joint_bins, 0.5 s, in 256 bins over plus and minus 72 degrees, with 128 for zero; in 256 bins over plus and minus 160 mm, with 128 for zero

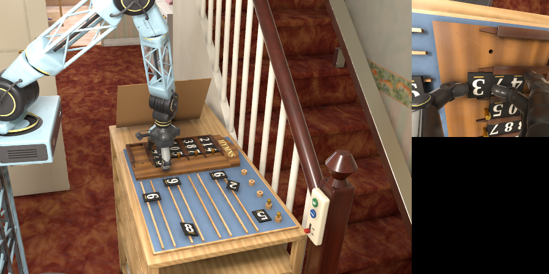R joints 15 46 31 128 -50 16 -39, 533 150 34, -2 17 -99, -11 98 17, 45, tips 0 -36 158, 30 100 174, 0 33 161, -30 99 174. Torso joints 638. Camera 387 -1372 936, 18 87 -46, 98 -19 3

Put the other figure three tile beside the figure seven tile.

117 128 127 126 130 127 135 76 128 128 128 128 128 128 128 128 128 128 128 128 128
